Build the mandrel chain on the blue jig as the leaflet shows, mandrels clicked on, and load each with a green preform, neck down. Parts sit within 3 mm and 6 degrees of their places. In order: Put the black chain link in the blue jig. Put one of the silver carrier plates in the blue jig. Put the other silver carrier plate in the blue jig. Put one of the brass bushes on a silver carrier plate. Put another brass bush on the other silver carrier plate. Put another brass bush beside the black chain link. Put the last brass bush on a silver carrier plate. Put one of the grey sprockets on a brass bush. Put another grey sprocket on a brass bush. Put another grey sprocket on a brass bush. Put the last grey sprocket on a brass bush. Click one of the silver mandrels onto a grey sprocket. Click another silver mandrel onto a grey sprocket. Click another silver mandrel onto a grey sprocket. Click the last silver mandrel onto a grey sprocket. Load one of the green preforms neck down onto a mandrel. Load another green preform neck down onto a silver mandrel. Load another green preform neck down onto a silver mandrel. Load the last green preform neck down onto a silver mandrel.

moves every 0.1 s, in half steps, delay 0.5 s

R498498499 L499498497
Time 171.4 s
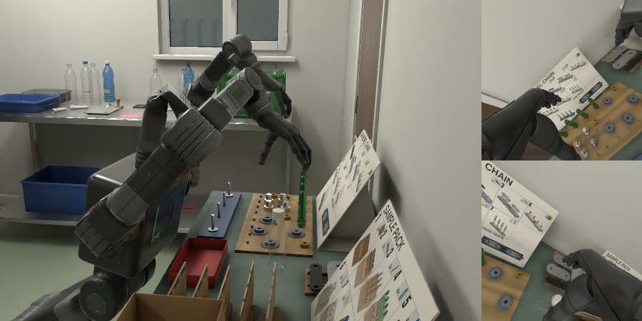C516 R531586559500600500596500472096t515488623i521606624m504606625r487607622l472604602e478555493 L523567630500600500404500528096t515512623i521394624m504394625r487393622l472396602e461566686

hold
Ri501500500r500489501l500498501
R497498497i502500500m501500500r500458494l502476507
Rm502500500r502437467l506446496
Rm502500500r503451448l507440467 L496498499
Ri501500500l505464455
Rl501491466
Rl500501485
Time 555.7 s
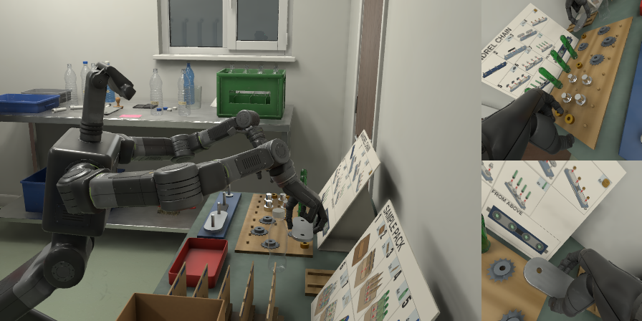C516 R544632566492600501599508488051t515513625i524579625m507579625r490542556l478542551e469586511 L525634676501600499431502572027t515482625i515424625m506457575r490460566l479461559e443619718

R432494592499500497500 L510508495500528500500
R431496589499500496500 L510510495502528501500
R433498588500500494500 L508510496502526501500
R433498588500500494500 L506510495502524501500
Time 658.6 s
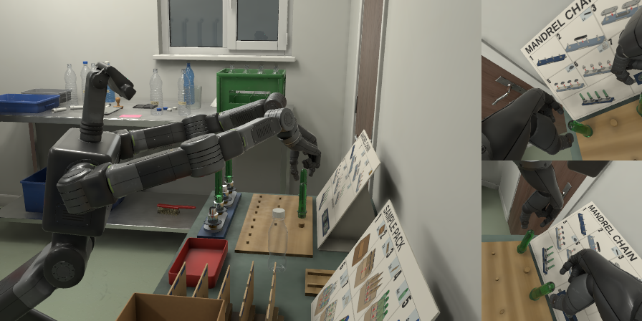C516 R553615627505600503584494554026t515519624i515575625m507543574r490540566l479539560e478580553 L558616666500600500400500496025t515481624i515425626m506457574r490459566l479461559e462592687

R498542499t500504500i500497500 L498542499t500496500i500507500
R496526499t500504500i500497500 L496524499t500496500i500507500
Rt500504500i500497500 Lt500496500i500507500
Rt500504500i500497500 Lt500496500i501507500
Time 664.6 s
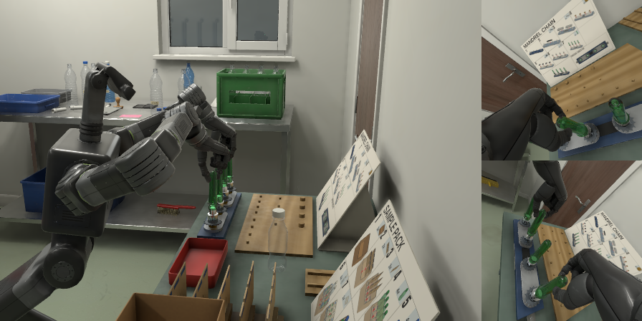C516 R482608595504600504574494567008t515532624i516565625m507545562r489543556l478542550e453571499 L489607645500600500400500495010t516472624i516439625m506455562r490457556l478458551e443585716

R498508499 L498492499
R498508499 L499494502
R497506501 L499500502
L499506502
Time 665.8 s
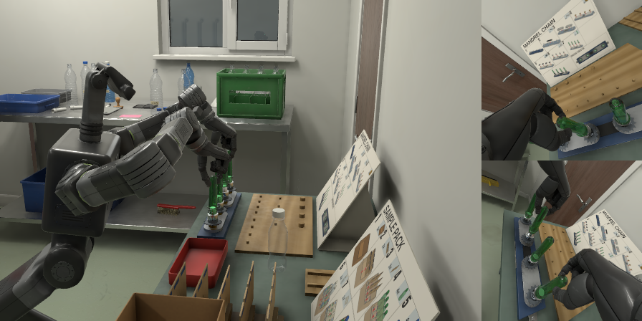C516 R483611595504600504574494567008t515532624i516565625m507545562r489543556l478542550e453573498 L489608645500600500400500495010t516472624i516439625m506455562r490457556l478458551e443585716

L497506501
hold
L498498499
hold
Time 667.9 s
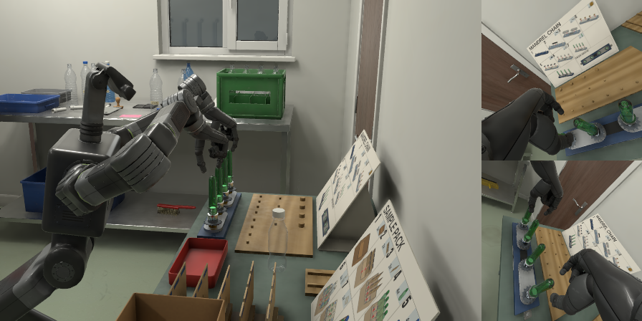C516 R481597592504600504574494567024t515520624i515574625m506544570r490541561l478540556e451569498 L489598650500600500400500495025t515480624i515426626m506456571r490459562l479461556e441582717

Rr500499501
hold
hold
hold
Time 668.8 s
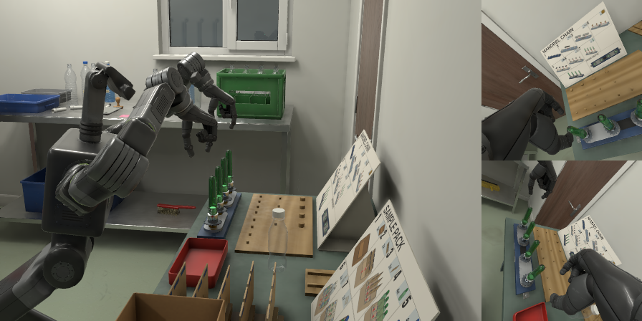C516 R475583578504600504574494567024t515519624i515574625m507543574r490540566l479539560e441570490 L487583660500600500400500495024t515480624i515426626m506457574r490460566l478461559e432573721

hold
hold
hold
hold
hold
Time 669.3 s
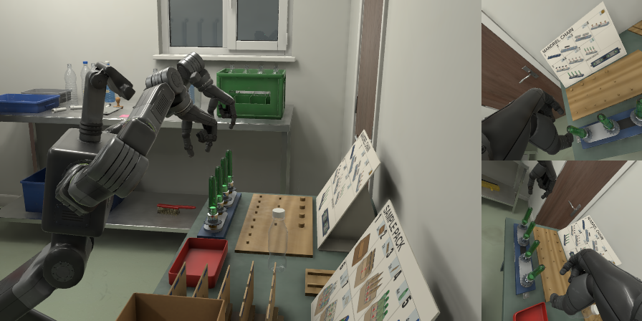C516 R475583578504600504574494567024t515519624i515574625m507543574r490540566l479539560e441569490 L487583660500600500400500495024t515480624i515426626m506457574r490460566l478461559e432573721

hold
hold
hold
hold
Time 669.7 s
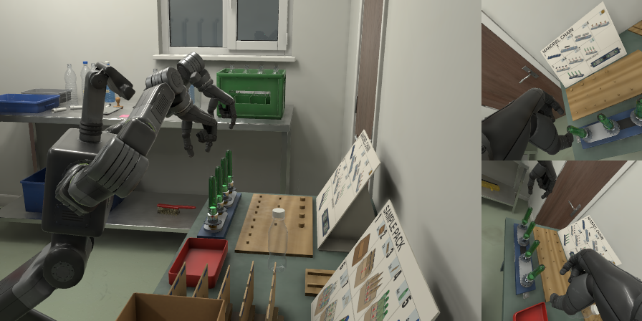C516 R475583578504600504574494567024t515519624i515574625m507543574r490540566l479539560e441569490 L487583660500600500400500495024t515480624i515426626m506457574r490460566l478461559e432573721

hold
hold
hold
hold
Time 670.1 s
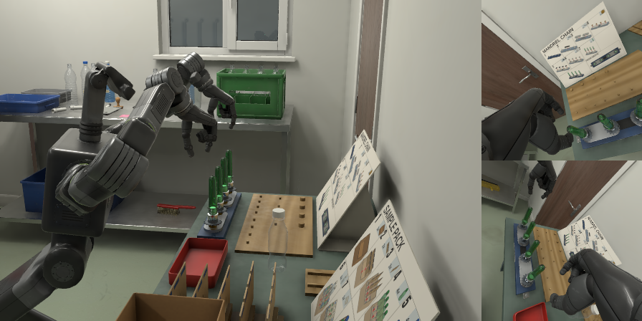C516 R475583578504600504574494567024t515519624i515574625m507543574r490540566l479539560e441569490 L487583660500600500400500495024t515480624i515426626m506457574r490460566l478461559e432573721

done
